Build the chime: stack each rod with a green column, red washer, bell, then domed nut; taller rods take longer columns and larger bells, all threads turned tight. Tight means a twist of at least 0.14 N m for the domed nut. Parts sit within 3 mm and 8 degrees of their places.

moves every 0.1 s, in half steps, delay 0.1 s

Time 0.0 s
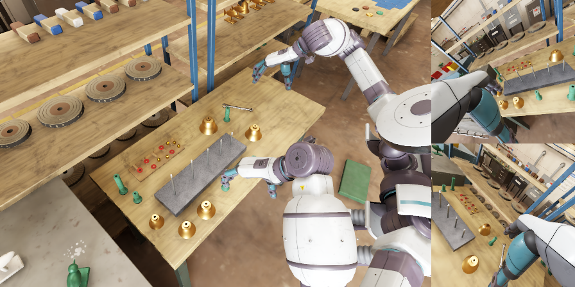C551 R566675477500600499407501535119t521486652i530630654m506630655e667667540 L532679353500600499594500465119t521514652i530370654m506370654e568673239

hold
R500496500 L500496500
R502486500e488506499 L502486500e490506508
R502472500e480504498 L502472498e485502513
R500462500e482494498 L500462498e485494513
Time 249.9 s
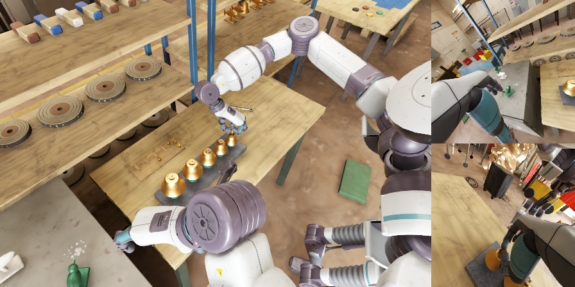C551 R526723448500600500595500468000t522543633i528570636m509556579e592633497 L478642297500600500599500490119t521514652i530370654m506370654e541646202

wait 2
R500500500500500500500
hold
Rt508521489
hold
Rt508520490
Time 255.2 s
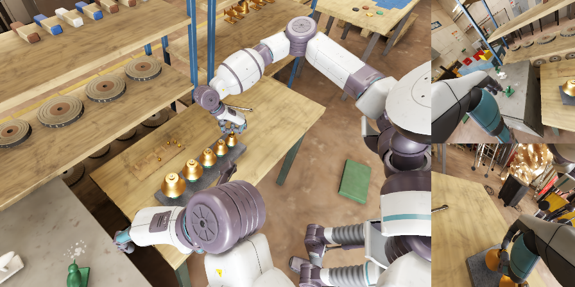C551 R526723448500600500600500492000t523543634i529570636m509556578e589633495 L478642297500600500599500490119t521514652i530370654m506370654e541646202

R500500498500532500500
R500502498
Rt508521488i503480487
hold
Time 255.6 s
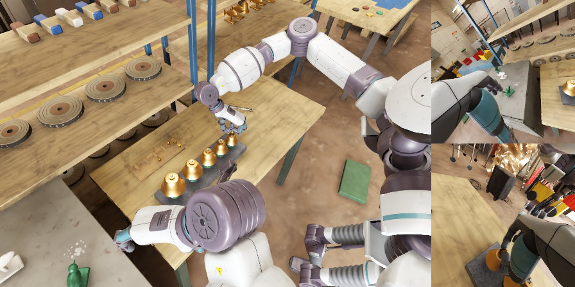C551 R526723448501600500596499473000t521543633i529570636m509556578e591634497 L478642297500600500599500490119t521514652i530370654m506370654e541646202

hold
hold
R499502496500518500500e507494504
R499502496500532500500
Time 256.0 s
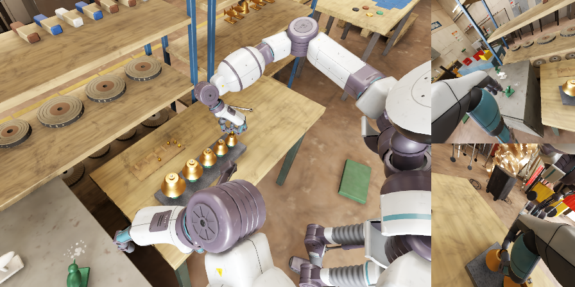C551 R526723448500600500596500473000t521543634i527570636m509556578e591634497 L478642297500600500599500490119t521514652i530370654m506370654e541646202

R498502498500526500500
hold
hold
hold
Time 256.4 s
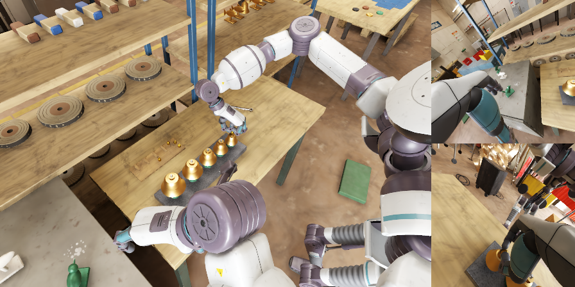C551 R526723448501600500591500459000t521543634i527570636m509556578e593634498 L478642297500600500599500490119t521514652i530370654m506370654e541646202

hold
R500500500500500500500
hold
hold
Rt509522487
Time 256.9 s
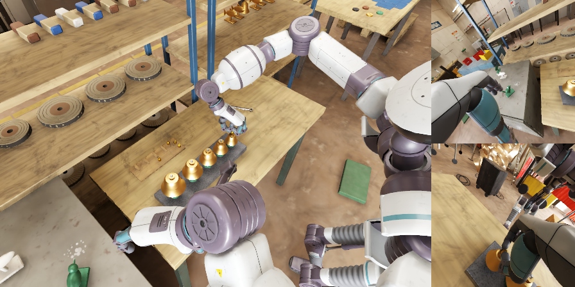C551 R526723448501600500591499459000t521543634i527570636m509556578e593634498 L477642297500600500599500490119t521514652i530370654m506370654e541646202

Rt508519490i504483490
R498500498t503508496i501492496
R498502498t500499500i501500500
Ri500501500
R498502498500502502500t500499500
R498492498t500498500i499502500
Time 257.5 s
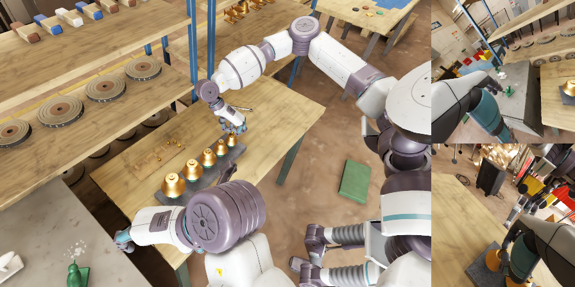C551 R526723448501600500591500459000t521542633i527570636m509556578e593634498 L478642297500600500599500490119t521514652i530370654m506370654e541646202

R500480500500500500500t500497500i499503500
R491462502500494500500t501494500i499507499m500499503
R479450501500488500500t502492500i499509499m500499507
R459460501500476500500t502495500m500500507
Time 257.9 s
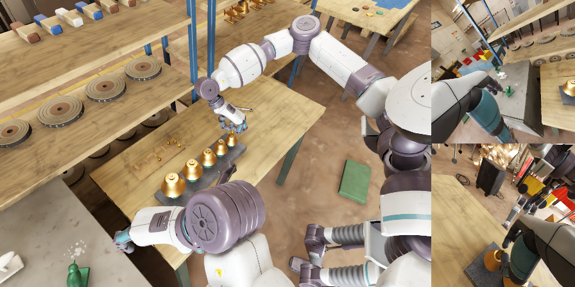C551 R526719448500600500592500460006t521539633i526574636m509555579e593632498 L477642297500600500599500490119t521514652i530370654m506370654e541646202

R441486499500466498500t502499500m500500508
R420518498500454498500m500500507e417506442
R406542499502446500500m499499506e405514429
R400556500502442500500e408520424
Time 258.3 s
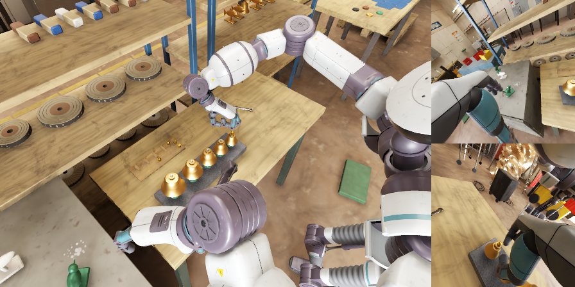C551 R514715448500600499598499482013t524535633i526581635m509555589e582631490 L478642297500600500599500490119t521514652i530370654m506370654e541646202

R400558498502442500500m500500502e411506414
R402558498502440502500e415502411
R398554498503440505500e423512413
R400558498503442503500
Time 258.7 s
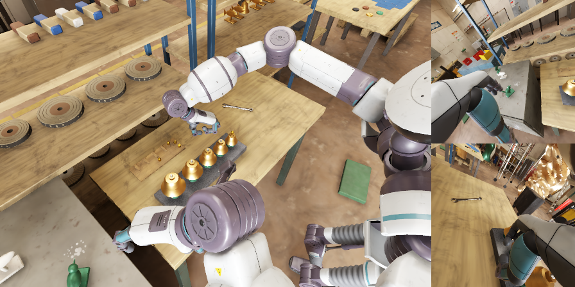C551 R493726448501600498597499524012t524535633i526581635m509554593e563633473 L477642297500600500599500490119t521514652i530370654m506370654e541646202

R404558499502444502500
R414550499501450504500
R428540500503458505500
R451528499503470505500e482524469
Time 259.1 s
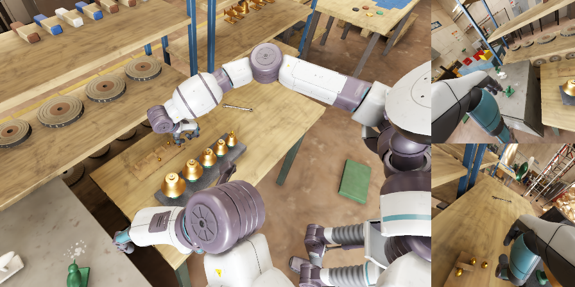C551 R473738448502600498580499560012t524535633i526581635m509554593e551641457 L477642297500600500599500490119t521514652i530370654m506370654e541646202

R473518500503482505500e492516488
R487510501501490504500
R493504503
R497500503502498502500
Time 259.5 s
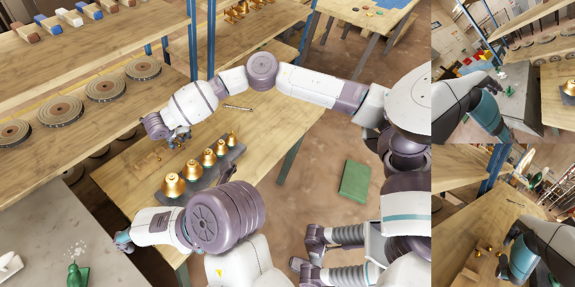C551 R466742448501600500570500572012t524535633i526581635m509554593e548645452 L477642297500600500599500490119t521514652i530370654m506370654e541646202

hold
hold
hold
hold
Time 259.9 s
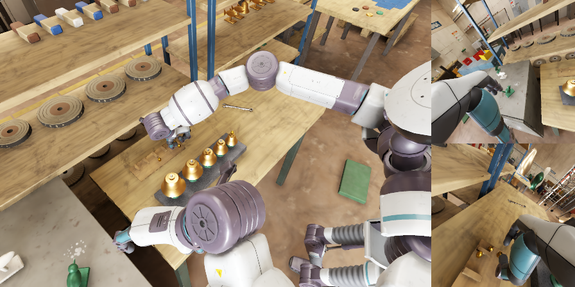C551 R466742449500600500569500572012t524535633i526581635m509554593e548644452 L477642297500600500599500490119t521514652i530370654m506370654e541646202

R500512500
R500524500498500498500
R500530498
R500524500
R500514500
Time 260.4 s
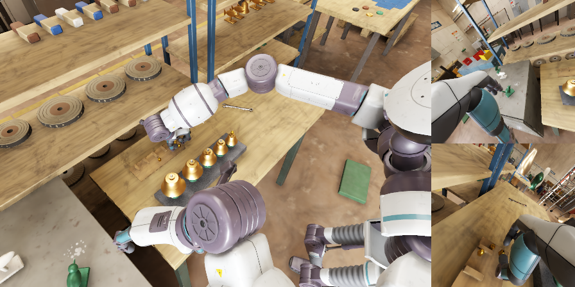C551 R466746449501600500569500572012t524535633i526581635m509554593e547647451 L477642297500600500599500490119t521514652i530370654m506370654e541646202

R500504500
hold
hold
Rt500501500i500498500
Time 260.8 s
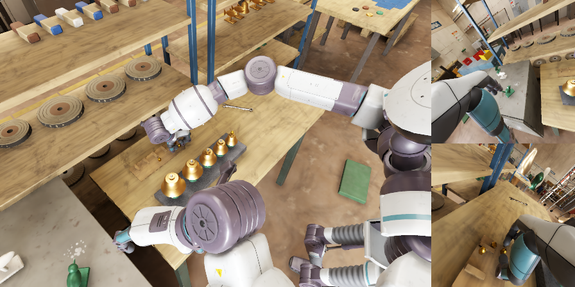C551 R466747449501600500569500572012t524535633i526581635m509554593e547648451 L478642297500600500599500490119t521514652i530370654m506370654e541646202

Rt500505500i500495500
hold
Ri501495500
Ri501495500
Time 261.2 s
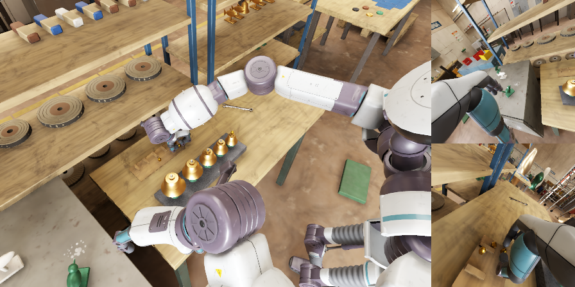C551 R466747449501600500569500572006t524539633i526577636m509554593e547648451 L477642297500600500599500490119t521514652i530370654m506370654e541646202

Ri501495500
Rt500502500i500495500
Rt500504500i500495500
Rt500504500i500498500
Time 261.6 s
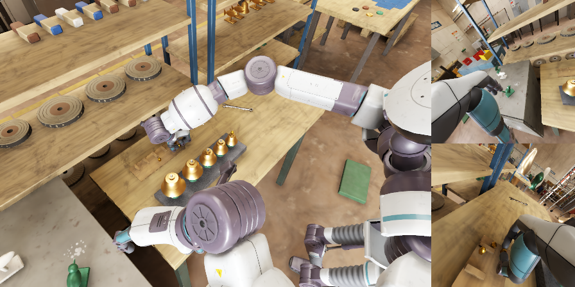C551 R466747449501600500569500572002t524541634i527571636m509554593e547648451 L477642297500600500599500490119t521514652i530370654m506370654e541646202

Rt501502498i501497498m500500499
Rt501505497i501494496m500500496
Rt502508496i502491495
Ri501492496m500500496
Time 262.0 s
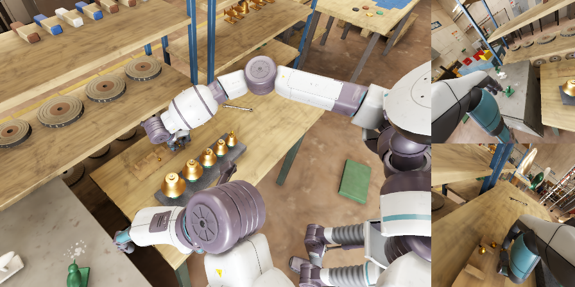C551 R466747449501600500569500572000t524542633i527570635m509554590e547648451 L477642297500600500599500490119t521514652i530370654m506370654e541646202

Rt501509497i502491496m500500496
Rt501509496m500500496
Rm500500496
Rm500500496
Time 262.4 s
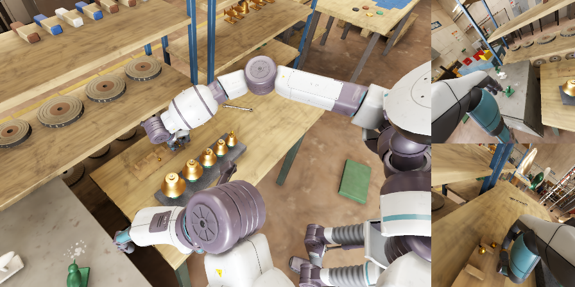C551 R466747449501600500569500572000t525542633i528570636m509554585e547648451 L478642297500600500599500490119t521514652i530370654m506370654e541646202

hold
Rm500500496
R500494500
R500484500
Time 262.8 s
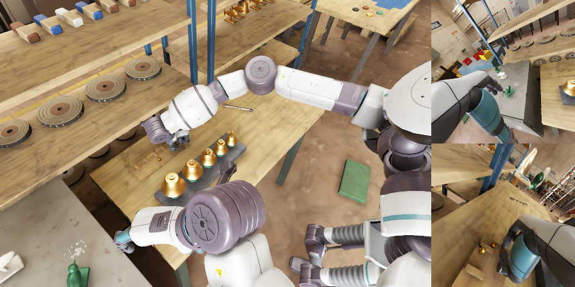C551 R466747449501600500569500572000t525542633i528570636m509555581e547648451 L477642297500600500599500490119t521514652i530370654m506370654e541646202

R500466500i501491495m500501498
R502448500500498500500
R506424499500492500500
R511406496500484500500
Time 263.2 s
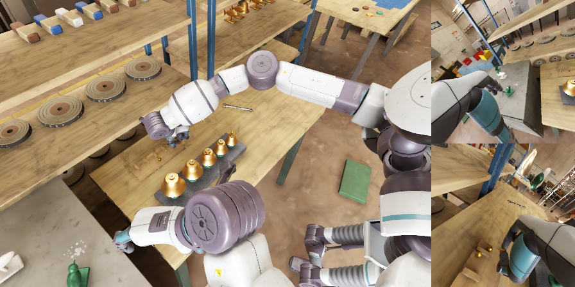C551 R466739449500600500568500573000t524542633i527570636m509555578e548644453 L477642297500600500599500490119t521514652i530370654m506370654e541646202

R522398495500472500500
R532400493500460500500
R541416491500446500500
R548436488500438498500e560422554
